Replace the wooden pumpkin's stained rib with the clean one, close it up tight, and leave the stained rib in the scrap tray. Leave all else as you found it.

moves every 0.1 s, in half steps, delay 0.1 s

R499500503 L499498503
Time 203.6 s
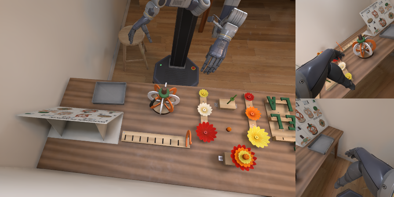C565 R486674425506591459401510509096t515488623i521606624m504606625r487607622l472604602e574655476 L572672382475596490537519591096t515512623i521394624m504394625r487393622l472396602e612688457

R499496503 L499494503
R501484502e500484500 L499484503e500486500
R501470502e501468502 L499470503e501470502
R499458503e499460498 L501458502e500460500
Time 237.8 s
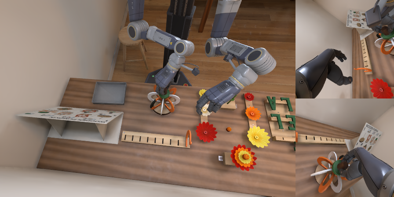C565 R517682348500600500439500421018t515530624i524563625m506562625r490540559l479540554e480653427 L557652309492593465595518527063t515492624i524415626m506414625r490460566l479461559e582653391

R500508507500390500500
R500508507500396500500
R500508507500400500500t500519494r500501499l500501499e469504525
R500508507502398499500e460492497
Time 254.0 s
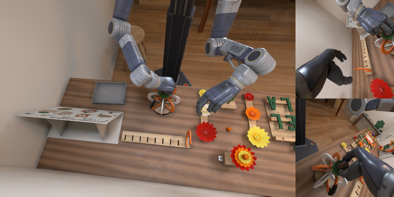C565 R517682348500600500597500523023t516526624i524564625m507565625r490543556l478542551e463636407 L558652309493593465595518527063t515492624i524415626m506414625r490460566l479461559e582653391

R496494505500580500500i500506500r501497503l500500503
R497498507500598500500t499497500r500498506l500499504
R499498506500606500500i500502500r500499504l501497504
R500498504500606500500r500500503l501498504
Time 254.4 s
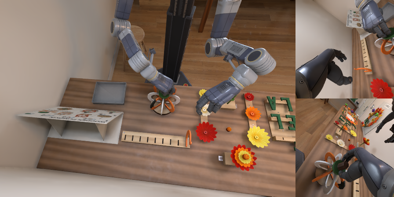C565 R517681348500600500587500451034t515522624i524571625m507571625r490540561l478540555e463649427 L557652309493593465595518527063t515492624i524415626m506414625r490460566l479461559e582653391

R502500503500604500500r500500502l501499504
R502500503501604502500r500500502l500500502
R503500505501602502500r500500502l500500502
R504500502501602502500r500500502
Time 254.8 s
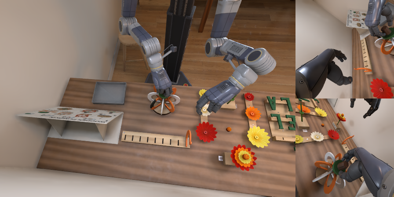C565 R517681349501600501526500403035t515522624i524571625m507571625r490540564l478539559e471655437 L558652309493593465595518527063t515492624i524415626m506414625r490460566l479461559e582653391

R504502502501604502500r500500502
R503500501499606503500r500500502
R503500501499608503500e537474424
R502500499501608502500
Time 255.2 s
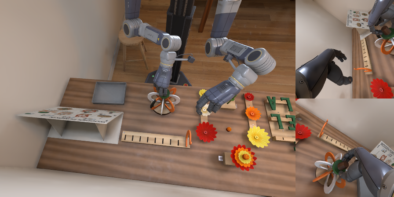C565 R518682348501600500449500414035t515522624i524571625m507571625r490540566l478539560e479653427 L557652309493593465595518527063t515492624i524415626m506414625r490460566l479461559e582653391

R499498498501602502500
R498498501501592502500
R499498503501560502500
R500498504501524502500
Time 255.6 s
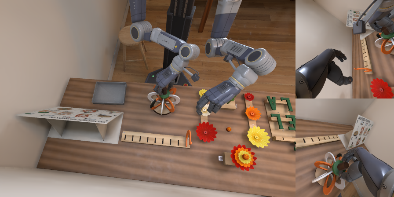C565 R518681348500600500407500462035t515522624i524571625m507571625r490540566l478539560e490646415 L558652309493593465595518527063t515492624i524415626m506414625r490460566l479461559e582653391

R498498504
hold
hold
hold
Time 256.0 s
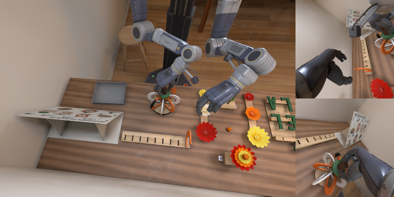C565 R517681348500600500406500465035t515522624i524571625m507571625r490540566l478539560e491645414 L557652309493593465595518527063t515492624i524415626m506414625r490460566l479461559e582653391

Rt500504500i500496500m499495500
hold
Rt500504500i500496500m500495500
Rt500503500i500496500m500495500
Rt500503500i500496500m500495500
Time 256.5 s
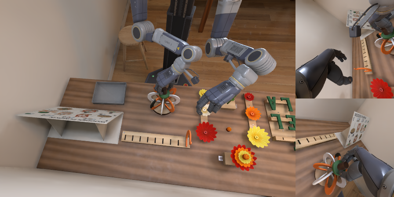C565 R518681348500600500407500465026t515525624i524567625m506566625r490540566l478539560e491645414 L558652309492593465595518527063t515492624i524415626m506414625r490460566l479461559e582653391

Rt500503500i500496500m500498500
Rt500504500i500496500m500501500
Rt500501500i499500500m500498499
Rt501509498i499497499m500494498r500501498l501500499
Rt501514496i498494498m500491497r500500497l501500497
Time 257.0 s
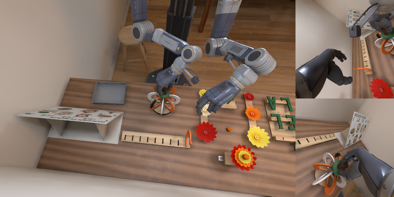C565 R517681348500600500407500465021t515528624i524564625m506565625r490540566l478539560e491645414 L558652309493593465595518527063t515492624i524415626m506414625r490460566l479461559e582653391

R499502503499490498500i499493498r500500497
R500506504499464498500t501514496i499492498m499491497r500500497l501500497
R499510506500436500500t501514496r500500497
R499510506500410500500t501516495i499491497m499490496r500500497l500500498
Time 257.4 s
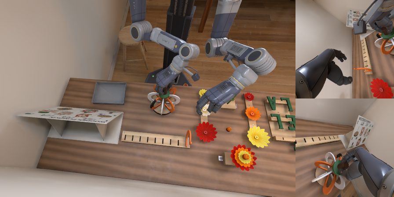C565 R518682348500600500419500442018t516530624i524563625m506563625r490540562l479539556e486649419 L558652309492593465595518527063t515492624i524415626m506414625r490460566l479461559e582653391

R500510507502394499500t501518494i499490497m500489496r500500497l500500498
R500508507502390499500t501519494i498490497l500500498e444530576
R498508508500390500500r500501497l500501498e455522570
R497508507500392500500t500519494l500501498
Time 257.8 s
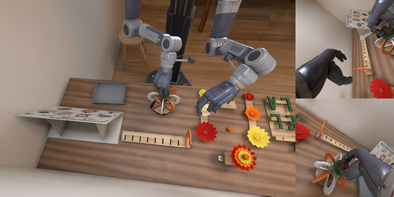C565 R517682348500600500486500401018t516530624i524563625m506563625r490540559l479540553e474655433 L557652309492593465595518527063t515492624i524415626m506414625r490460566l479461559e582653391

R499508506500394500500e464502526
R499508506499396498500e456490498
R496508505501396497500r499501499l500501499e452480474
R495508503502392499500
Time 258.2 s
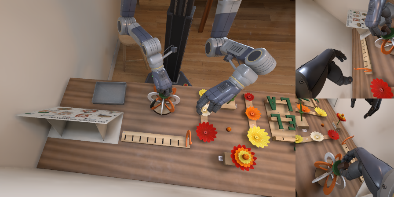C565 R517682348500600500561500421018t515530624i523563625m506563625r490541557l478541552e465653433 L557652309493593465595518527063t515492624i524415626m506414625r490460566l479461559e582653391

R497508502500388500500
R497508502500386500500r500502499
R498508501500386500500
R498508501502392499500
